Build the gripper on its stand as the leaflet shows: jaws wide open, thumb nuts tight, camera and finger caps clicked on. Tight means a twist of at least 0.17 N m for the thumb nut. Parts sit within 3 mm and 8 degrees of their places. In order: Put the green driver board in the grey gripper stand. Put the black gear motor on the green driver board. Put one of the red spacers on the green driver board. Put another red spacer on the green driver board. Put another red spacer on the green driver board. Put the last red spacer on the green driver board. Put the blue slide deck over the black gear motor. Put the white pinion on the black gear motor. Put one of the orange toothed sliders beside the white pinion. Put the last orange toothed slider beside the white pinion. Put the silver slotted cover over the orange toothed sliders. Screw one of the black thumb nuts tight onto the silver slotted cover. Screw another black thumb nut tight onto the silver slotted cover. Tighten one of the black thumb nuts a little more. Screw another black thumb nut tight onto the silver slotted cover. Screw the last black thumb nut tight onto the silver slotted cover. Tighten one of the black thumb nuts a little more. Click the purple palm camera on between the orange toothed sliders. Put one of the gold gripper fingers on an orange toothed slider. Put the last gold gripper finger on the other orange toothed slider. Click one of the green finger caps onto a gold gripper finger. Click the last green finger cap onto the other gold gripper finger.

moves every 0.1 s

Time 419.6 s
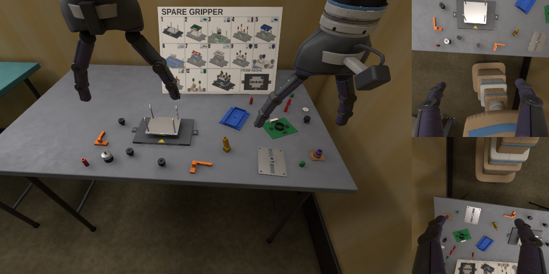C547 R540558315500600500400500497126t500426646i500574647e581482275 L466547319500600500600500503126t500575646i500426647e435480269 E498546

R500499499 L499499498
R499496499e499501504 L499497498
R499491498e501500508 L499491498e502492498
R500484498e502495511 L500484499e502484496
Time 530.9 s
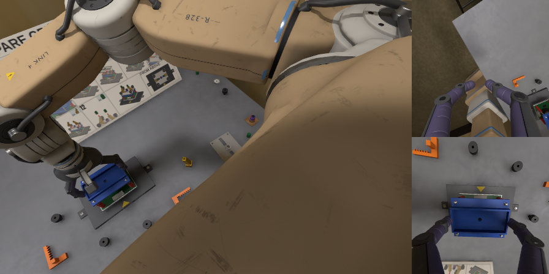C560 R429629290500600500422500437101t500440646i500558647e470537316 L382601194500600500478500597019t500518646i500483646e393517144 E446560

R502504500
R501504500
R501504500
R502503500
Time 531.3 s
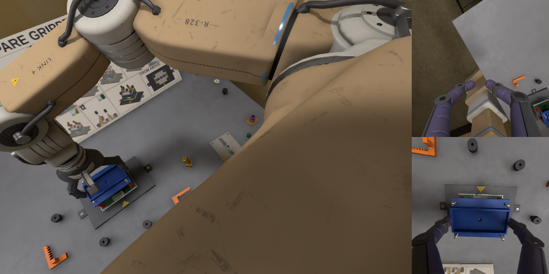C560 R429632290500600500422500437101t500440646i500558647e470538316 L382601194500600500478500597019t500518646i500483646e393517144 E446560

R502503500
R502504500
R502504500
hold
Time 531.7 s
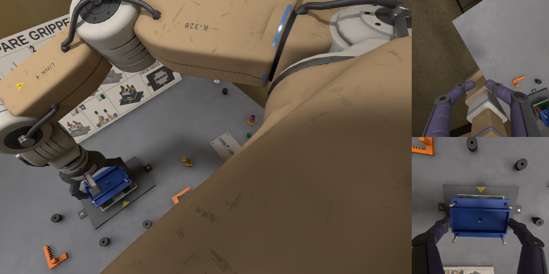C560 R429634290501600500422500437101t500440646i500558647e470540315 L382601194500600500478500597019t500518646i500483646e393517144 E446560

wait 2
Rt500516501i500477500
Rt500499500i500500501
Rt500498500i500502500
Rt500496500i500504500
Rt500495500i500505500
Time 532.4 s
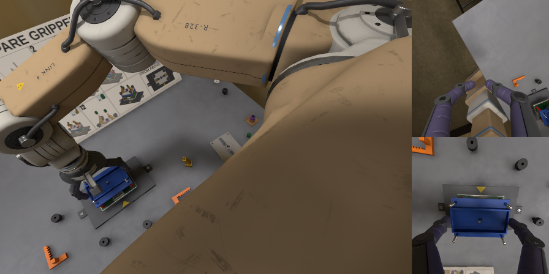C560 R429634290500600500422500437108t500437646i500561647e470540315 L382601194500600500478500597019t500518646i500483646e393517144 E446560

Ri500505500
Rt500499500i500502500
Rt500501500
hold
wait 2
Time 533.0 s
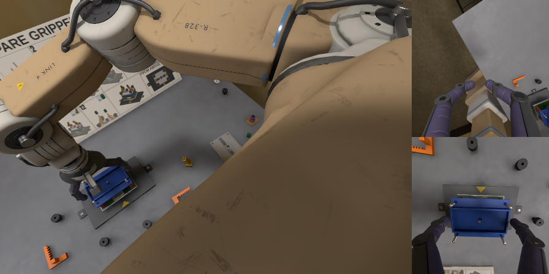C560 R429634290500600500422500437114t500434646i500565647e470540315 L382601194500600500478500597019t500518646i500483646e393517144 E446560

R501491500
R501485500
R502487500
hold
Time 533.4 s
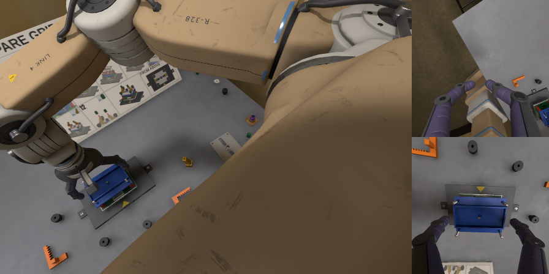C560 R429630290500600500422500437114t500434646i500565647e470538316 L382601194500600500478500597019t500518646i500483646e393517144 E446560

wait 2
Ri500501499
Rt500498501i500503500
Rt500494500i500506500
Rt500493500i500508500
Rt500494500
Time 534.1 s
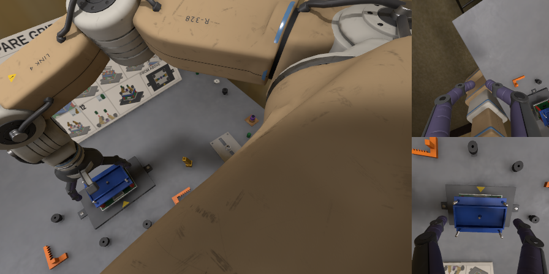C560 R429630290500600500422500437126t500427646i500572647e470538316 L382601194500600500478500597019t500518646i500483646e393517144 E446560

Rt500497500i500503500
hold
hold
hold
R511500510t500512500i500488500
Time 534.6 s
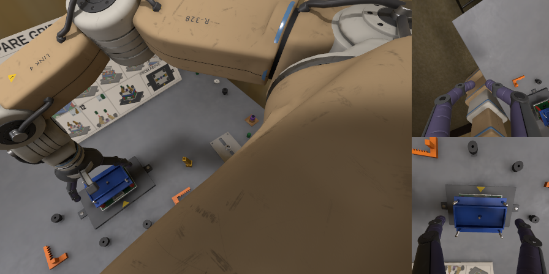C560 R429630290500600500422500437126t500426646i500574647e470538316 L382601194500600500478500597019t500518646i500483646e393517144 E446560

R522501521500499500500
R532502531500498500500t500510499i500490499e518495537
R537502536500497500500t500507499i500490499e524495541
R539502538t500506500i500489500e527499541
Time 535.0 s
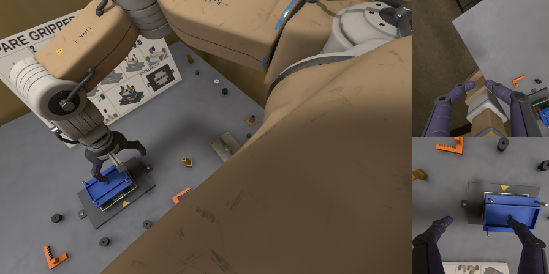C560 R442631304500600500424500435100t500441646i500557646e478536331 L382601194500600500478500597019t500518646i500483646e393517144 E446560

R539503538500498500500t500506500i500488500e529500538
R539503539500497499500t500506500i500488499
R539504540500497499500t500507500i500499500
R540505542500497499500t500507500i500500501
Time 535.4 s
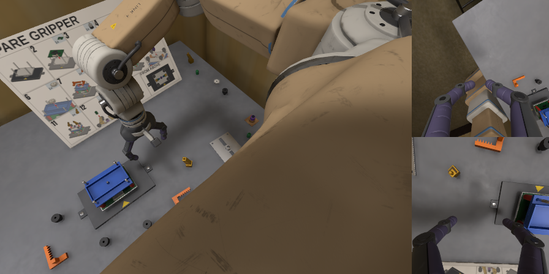C560 R458633320500600500427500432086t500449646i500551646e492536347 L382601194500600500478500597019t500518646i500483646e393517144 E446560

R539504543t500508500
R535503541500498500500t500507498
R535504542500497500500t500506497e539496520
R535504543t500506493
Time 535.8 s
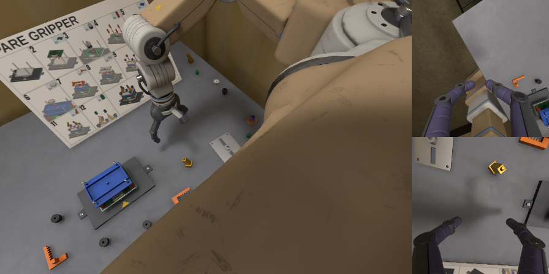C560 R472635337500600500429500429083t500458644i500557647e510536357 L382601193500600500478500597019t500518646i500483646e393518144 E446560

R534504544500498499500t500505493
R533505545501497499500t500510489
R531505545501497500500t500510491
R530504547
